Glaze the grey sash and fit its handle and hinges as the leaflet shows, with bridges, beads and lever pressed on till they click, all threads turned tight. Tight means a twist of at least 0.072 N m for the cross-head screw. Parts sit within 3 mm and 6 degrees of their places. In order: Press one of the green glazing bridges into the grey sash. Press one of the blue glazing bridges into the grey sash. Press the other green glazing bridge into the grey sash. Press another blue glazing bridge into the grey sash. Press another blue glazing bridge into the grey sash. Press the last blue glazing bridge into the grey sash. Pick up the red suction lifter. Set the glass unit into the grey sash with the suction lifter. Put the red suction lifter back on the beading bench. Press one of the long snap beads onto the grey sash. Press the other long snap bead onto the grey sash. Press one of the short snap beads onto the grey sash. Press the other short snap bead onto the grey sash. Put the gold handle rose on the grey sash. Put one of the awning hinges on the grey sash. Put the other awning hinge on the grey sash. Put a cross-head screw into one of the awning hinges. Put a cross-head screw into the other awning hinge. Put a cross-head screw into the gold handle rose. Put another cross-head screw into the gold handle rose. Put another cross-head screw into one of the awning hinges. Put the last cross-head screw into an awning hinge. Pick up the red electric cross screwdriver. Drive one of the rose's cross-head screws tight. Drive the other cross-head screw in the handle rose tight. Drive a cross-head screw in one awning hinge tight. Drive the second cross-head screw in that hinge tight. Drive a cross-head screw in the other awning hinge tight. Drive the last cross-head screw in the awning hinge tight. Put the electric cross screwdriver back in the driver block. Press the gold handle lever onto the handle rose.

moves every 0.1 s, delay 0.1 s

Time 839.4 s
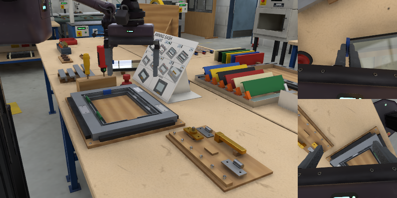C522 R488551414500600500400500508110e457462349 L445591618499600500508500600006e383491589

L532498447500520499500
L530498446500520499500
L529499446500518500500
L529499445499517500500
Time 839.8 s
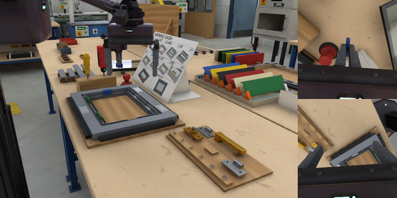C522 R488550413500600500400500508110e457462349 L460591595500600501537499593006e391491589

L528499444499518500500e535499497
L527499444500519500500e539498494
L525499444500519500500e540498492
L522500442500518500500
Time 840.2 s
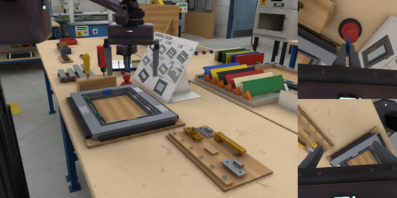C522 R488550413500600500400500508110e457462349 L473591571500600500562500579006e406490588

L518501441500517500500
L513502440500515500500
L509502440499514499500
L506503440499515500500
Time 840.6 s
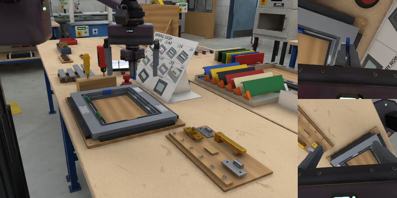C522 R488550413500600500400500508110e456462349 L481592544500600501579500561006e423491582

L504504447500514500500
L503506460500511500500e528502480
L502509474499507499500e519504484
L500514487500503499500
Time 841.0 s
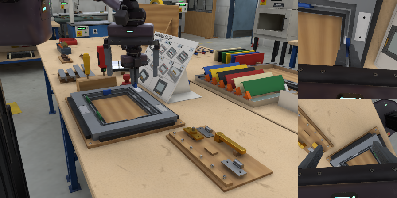C522 R488551413500600500400500508110e456462349 L483594523500600500590500544006e437493573

L498513496
L498506500
hold
hold
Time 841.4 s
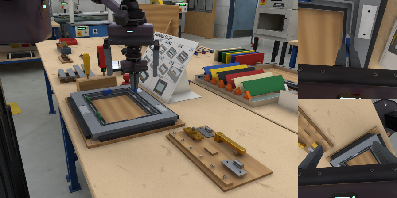C522 R488551413500600500400500508110e457461349 L483599521500600500590500543006e440496571

hold
hold
L499500501
L499500502
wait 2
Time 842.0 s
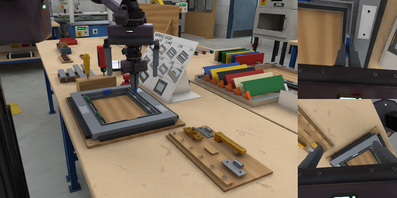C522 R488551413500600500400500508110e457461349 L483599521500600500590500543006e440496571

hold
L499502500504500503500
L499505500509500505500
L500506499507501504500
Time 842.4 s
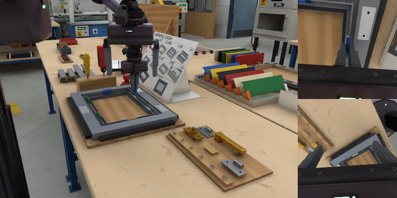C522 R488550413500600500400500508110e457461349 L483599522497600505590500543006e441496570

L500505499503500501500
L499503499501500500500
L498501499
L499501499496500498500
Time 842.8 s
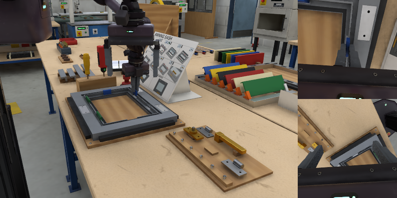C522 R488551413500600500400500508110e457461349 L483601521495599510590500543006e446497565

L499502500492500496500
L499505501492500496500
L499507501495500498500
L499507501498500499500
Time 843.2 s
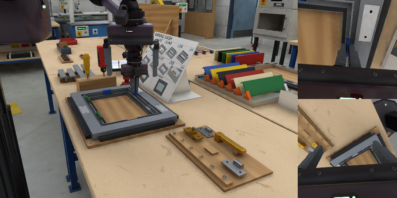C522 R488550413500600500400500508110e457461349 L483603521499600500590500543006e441498569

L499505500
L498505500
L498507500
L498509500
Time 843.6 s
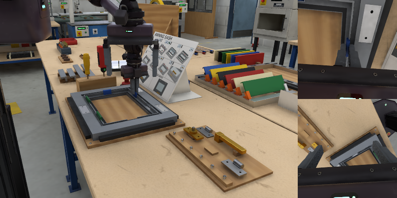C522 R488550413500600500400500508110e457461349 L483604521500600500590500543006e440499570

L498510500
L499510500
hold
L498507500
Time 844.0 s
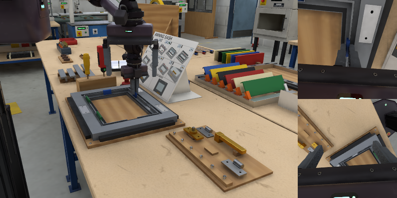C522 R488550413500600500400500508110e457461349 L483605521500600500590500543006e440499570

L498504500
L498501500
L498499500
L499498500
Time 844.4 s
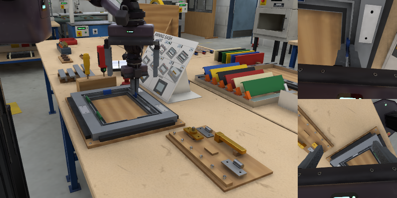C522 R489551413500600500400500508110e457461349 L483605521500600500590500543006e440499570

hold
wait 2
L499498500500500500520
hold
hold
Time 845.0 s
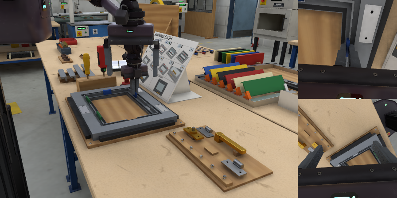C522 R488550413500600500400500508110e457461349 L483605521500600500590500543006e440499570

hold
hold
hold
L498498500
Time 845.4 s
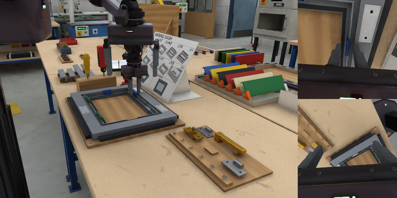C522 R488550413500600500400500508110e457461349 L483604521500600500590500543026e440499570

L499488500
L499477500e499486504
L498472500
L498473501
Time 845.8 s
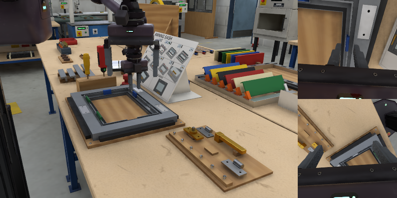C522 R488551413500600500400500508110e457462349 L483598521500600500590500543026e439496571

L499479500
L499487500
L499493500
hold
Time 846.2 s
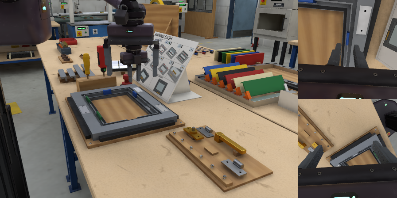C522 R488550413500600500400500508110e456462349 L483589521500600500590500543026e438492573

hold
B500500499
B501502492
B502505480
B503508466
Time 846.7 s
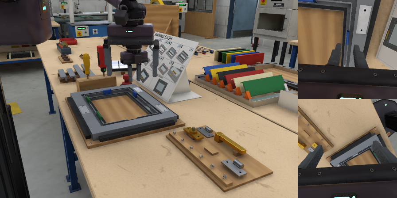C522 R488551412500600500400500509110e455462349 L484589521500600500591500542026e439492573

B504511453
B505513443
B506515435
B506516431
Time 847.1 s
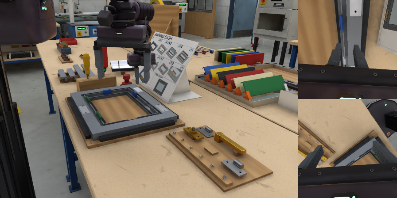C522 R482551403500600500403500522110e441462345 L493589511500600500596500529026e456492569

B506516429
B506516431
L499499500 B506515436
B505513444
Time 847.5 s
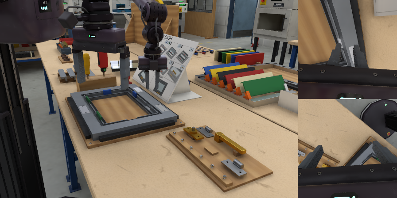C522 R470551391500600500410500543110e418462343 L504589494500600500600500508026e480492558

B504510454
B503508466
B502505479
hold
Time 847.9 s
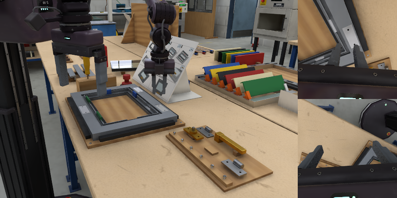C522 R461551384500600500417500556110e402462344 L509589481500600500600500493026e495492548

hold
L499487501500502500500 B500500500
L499472500500504500500
L499458500500505500500e499467500
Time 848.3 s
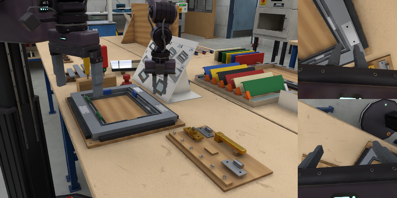C522 R460551384500600500418500557110e400462344 L510587480500600500600500491026e497491547

L499448500500507500500e496448499
L499441500500508500500e491443499
L499439502500509500500e487449498
L505440507501510500500e484456502
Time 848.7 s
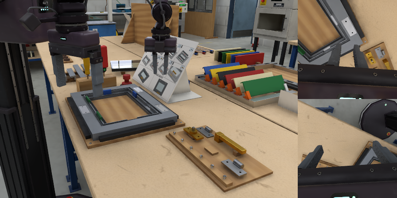C522 R460551384500600500418500557110e400462345 L510565480500600499598500481026e494472548

L513445514501510500500e481462504
L526459524500510501500e483474508
L537474534500509501500e489489510
L543486541500507500500e494498510
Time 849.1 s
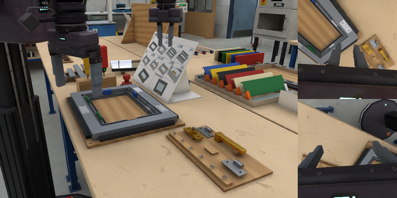C522 R460551384500600500418500557110e400462345 L516542486500600500594500466026e486455552

L544494544500507500500e497501507
L542497545500508500500e499502504
L539498546501509499500e500502501
L537499547501509499500e502502498
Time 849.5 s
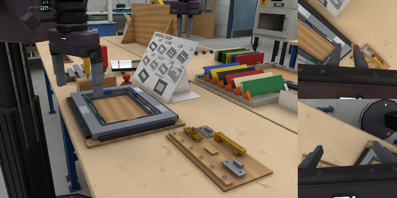C522 R460551384500600500418500557110e400462345 L536538504499600499589501455026e483455556

L537499548500509499500
L537500549500509499500
L536501550501509499500
L531501552501510499500
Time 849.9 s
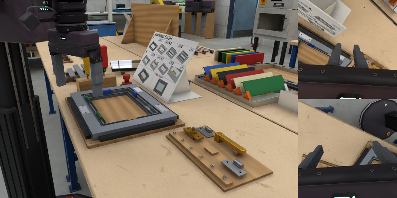C522 R460550384500600500418500557110e400462345 L552538526499600499582500443026e485457555

L524500554501511499500
L512501557501510499500
L500501559501509499500
L486502559500508499500
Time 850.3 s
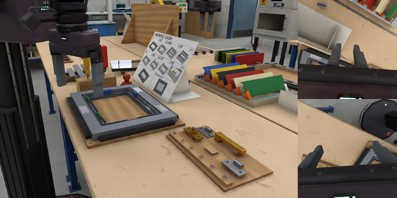C522 R460551384500600500418500557110e400462345 L564538550500600500572500431026e488461552

L477505557500508499500
L473511553501510500500
L473519547501512500500
L479531534500510500500
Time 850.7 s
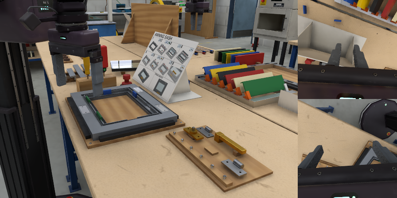C522 R460550384500600500418500557110e400462344 L555541576500600500562500421026e482465565

L487539519500507500500e495524514
L494533508501505500500e500522507
L497522502501503500500e502514502
L498510499e503506499
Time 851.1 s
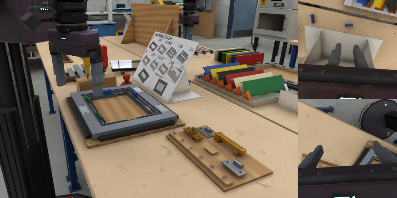C522 R460550384500600500418500557110e400462345 L550557586500600500552500414026e477475573

Le503503498
hold
hold
hold
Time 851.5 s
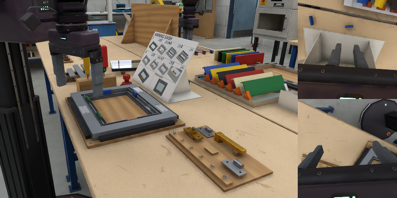C522 R460551384500600500418500557110e400462344 L549559586500600500551500414026e477477574

hold
hold
L497498498
hold
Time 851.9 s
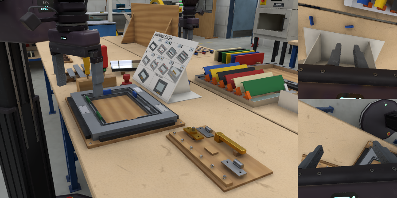C522 R460550384500600500418500557110e400462345 L550560587500600500551500414026e478477574

hold
hold
hold
L499510499500493500500
